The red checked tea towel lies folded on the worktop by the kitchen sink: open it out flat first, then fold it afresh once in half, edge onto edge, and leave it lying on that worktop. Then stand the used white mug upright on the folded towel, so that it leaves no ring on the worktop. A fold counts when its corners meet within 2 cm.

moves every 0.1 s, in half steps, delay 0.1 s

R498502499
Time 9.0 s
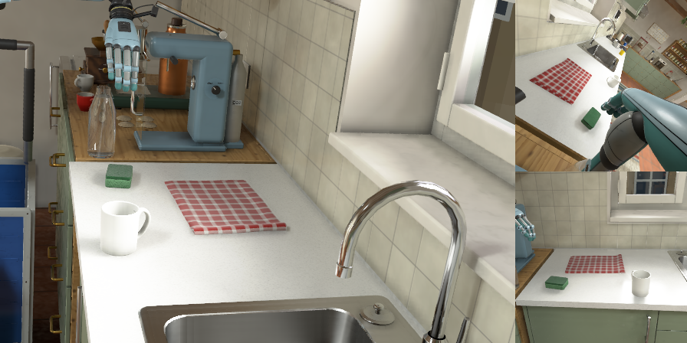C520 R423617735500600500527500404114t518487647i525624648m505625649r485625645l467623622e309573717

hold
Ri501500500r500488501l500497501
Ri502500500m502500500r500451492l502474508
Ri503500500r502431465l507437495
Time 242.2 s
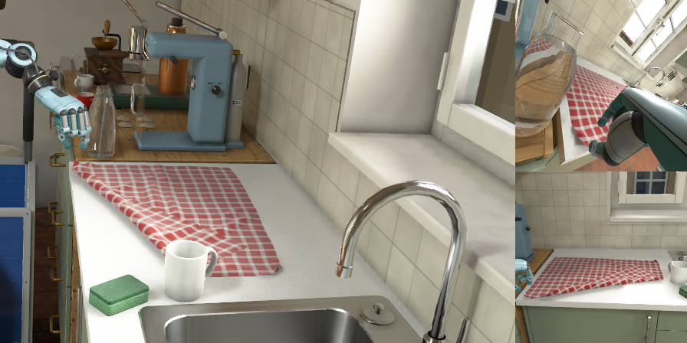C520 R394659712519598491589479460017t518531648i518580650m508551588r488548578l474546571e245595699

R498502499
hold
R495506502498504495500
R486512510493508485500
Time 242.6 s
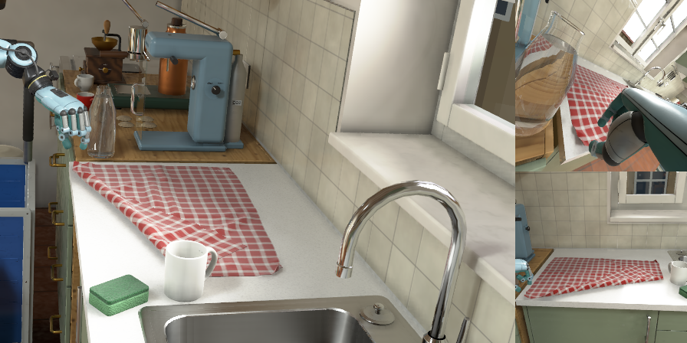C520 R394659712519598491589479460017t518531648i518580650m508551588r488548578l474546571e246595698

R479516516486514474500
R474520520483516466500
R478522520479518463500
R481526518481516463500
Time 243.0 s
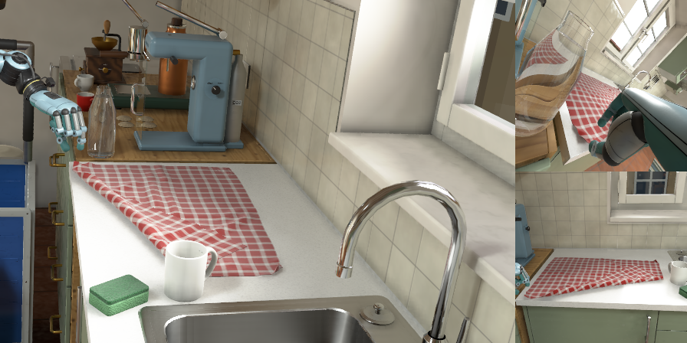C520 R391662714531593482582464456017t518531648i518580650m508551588r488548578l474546571e245600691

R489532513483514466500
R498538506483512470500
R507536498487510478500
R514528490
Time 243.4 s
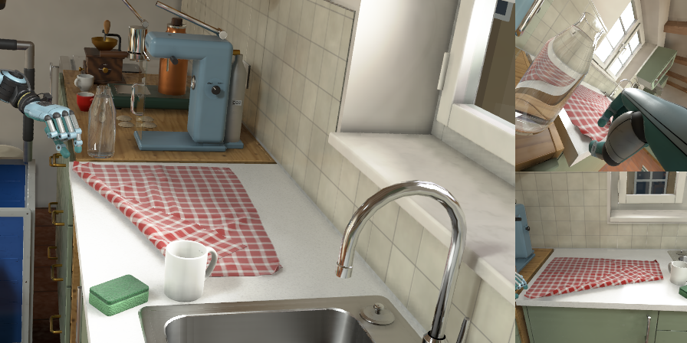C520 R391667715547583469569444454017t518531648i518580650m508551588r488548578l474546571e253606682

R517516487
R521508484
R521502484
R523502485
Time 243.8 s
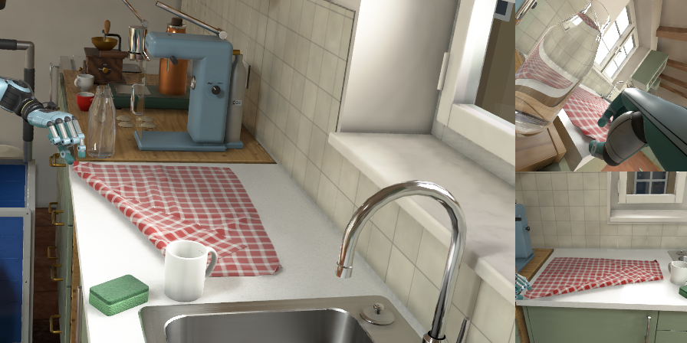C520 R395669713548581467567442454017t518531648i518580650m508551588r488548578l474546571e254605685

R517502487
R510502491
hold
hold
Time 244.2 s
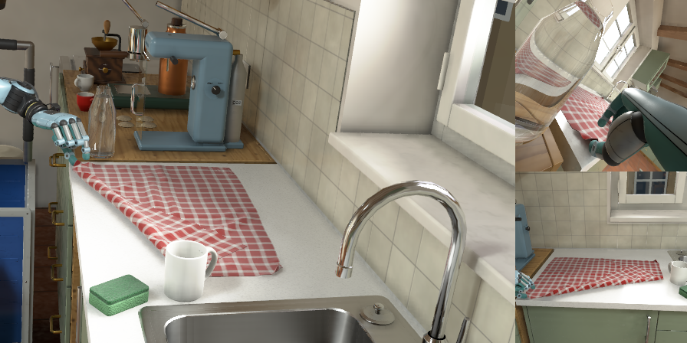C520 R397669711548581467567442454017t518531648i518580650m508551588r488548578l474546571e254605688

hold
Rt500502500i500497500
Rt500505500i500494500
Ri500494500
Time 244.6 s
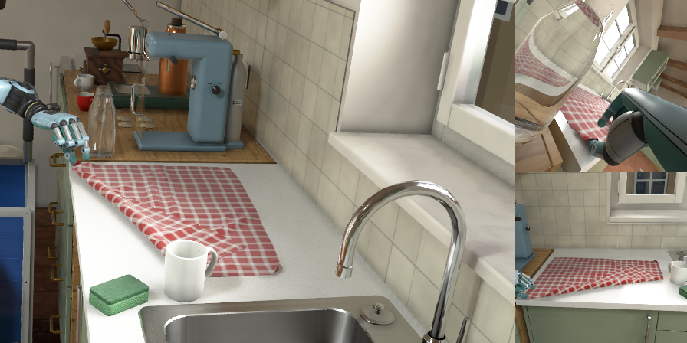C520 R397669711548581467567442454015t518532648i518578650m508551588r488548578l474546571e254605688

Rt500504500i501493500
Rt500504500i501493500
Rt500504500i501493500
Rt499504500i500493500
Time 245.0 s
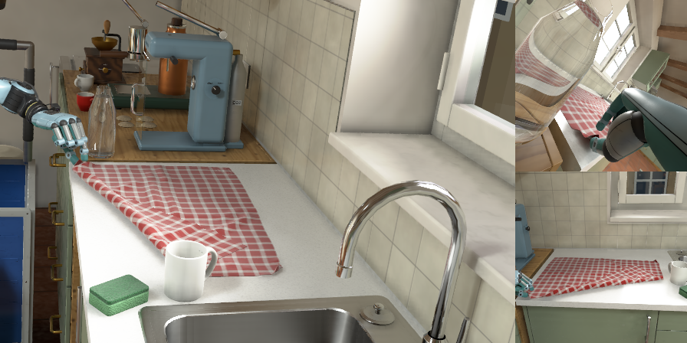C520 R397669711548581467567442454005t518538648i519570650m508552588r488548578l474546571e254605688

Rt499504500i500493500
Rt500505500i501493499
Rt500505500i501493498
Rt500505500
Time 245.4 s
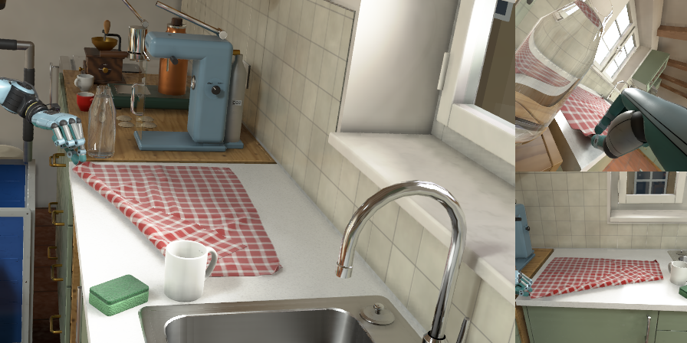C520 R397669711548581467567442454000t518543648i520561650m508552588r488548578l474546571e254605688

Rt500506500
Rt500507499
Rt500504499i500499500
Rt501508497i501494498m500500499r500500499
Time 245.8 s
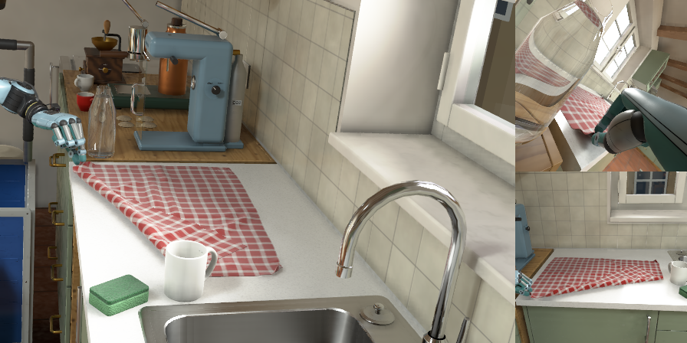C520 R397669711548581467567442454000t518545649i520562650m508552588r488548578l474546571e254605688

Rt501512496i502489496m500500496r500500497l501501497
Rt501514496i502487496r500500496
R497504501502500505500t501513496m500500496l501501497
R495504502507500511500m500500496r500500497l501500497
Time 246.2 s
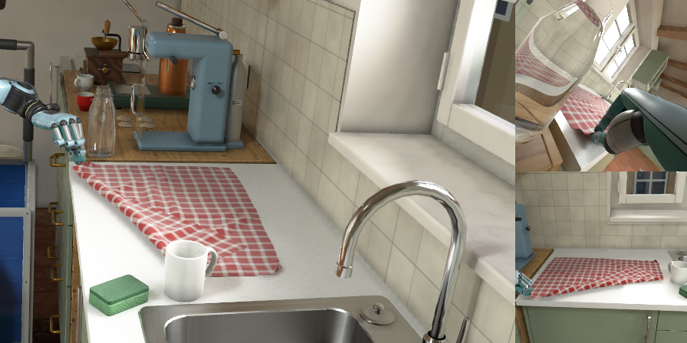C520 R397669711548581467567442454000t517548648i520562650m508552584r488548575l475547568e254605688

R495506502510500514500m500500496r500500497l500500497
R493506502513500517500m500500496r500500497l500500497
R494506500513500517500m500500496r500501497l500501497
R494506500513500517500m500500496r500501497l500501497
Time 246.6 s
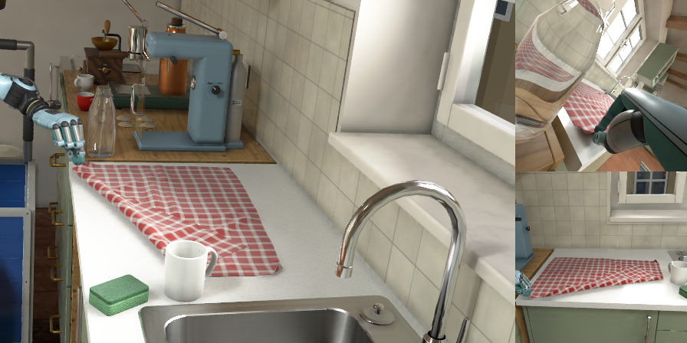C520 R396670711541586472571450451000t517548648i520561650m508552579r489547571l475547564e254603689

R495506502513500517500m500501497r500501497
R495506502511500517500m500501498r499501498l500501498
R495504502509500512500m500502498
Rr499502499l500501499
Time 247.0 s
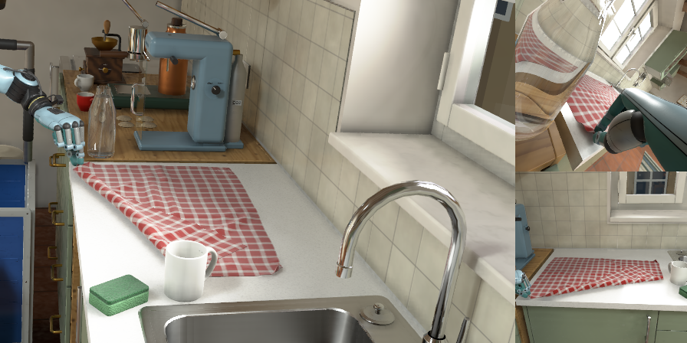C520 R395671712532592478576461448000t516548648i520561650m508553575r488549568l474549561e253600692

Rr500502499
hold
Rr500501499
hold
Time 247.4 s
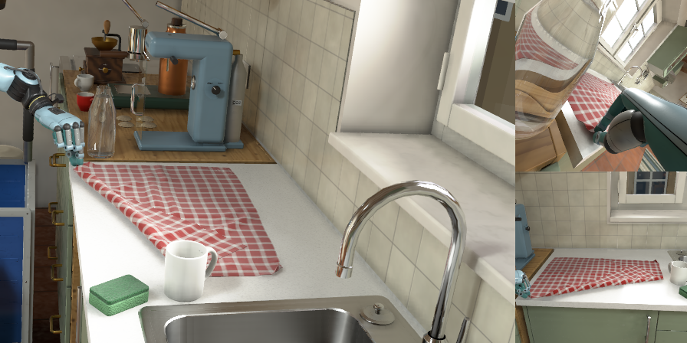C520 R395671712531593479576462448000t516548648i520561650m508554574r488551567l474550561e253600692

hold
R504486499500498500500
R512474496500494500500
R531476492500488500500
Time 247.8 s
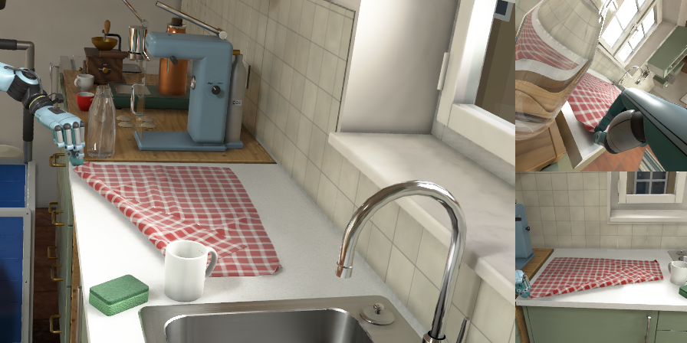C520 R396670712531593479577462448000t516548648i520561650m508554574r488551567l474550561e253600692

R544492490500482500500
R542508490500484500500
R530518494500488500500
R514524497
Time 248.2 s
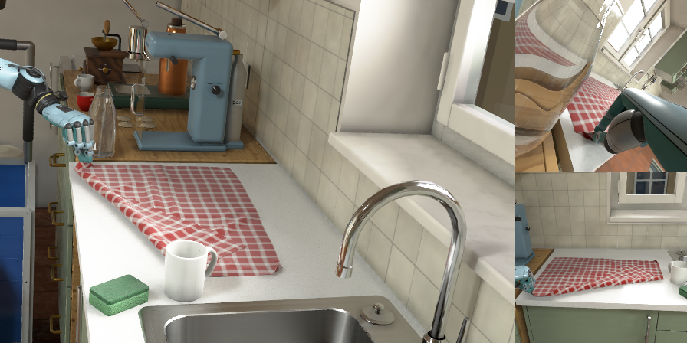C520 R403669711532593482581463455000t516548648i520561650m508554574r488551567l474550561e254598697

R503524497
R495518496
R488510493
R480506491
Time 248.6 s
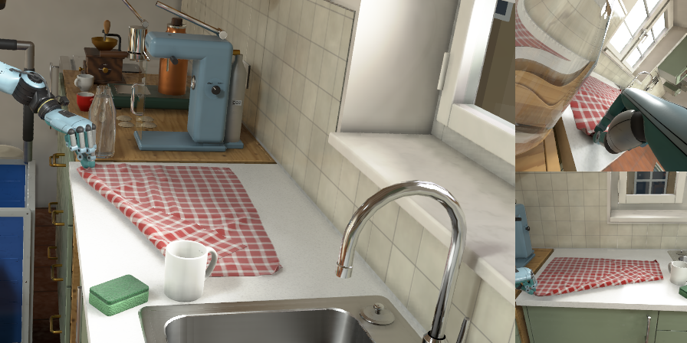C520 R403672711533593482582463456000t516549648i520562650m508554574r488551567l474550561e255598698

R475506487
R472506483
R470506483
R470506483
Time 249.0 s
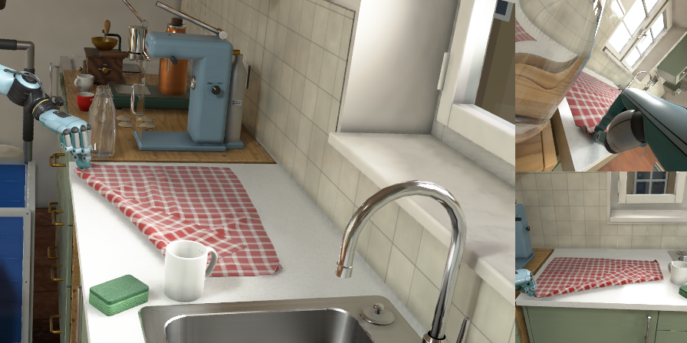C520 R399672709533593482582462456000t516550647i520562650m508554574r488551567l474550561e250600697

R471506485
R479506488
hold
hold
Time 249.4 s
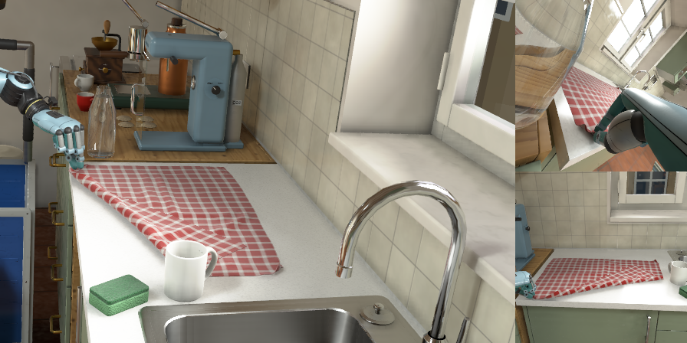C520 R396672707533593482582462456000t516550647i520562650m508554574r488551567l474550561e246601697

hold
hold
R491494501
R483482505499500497500
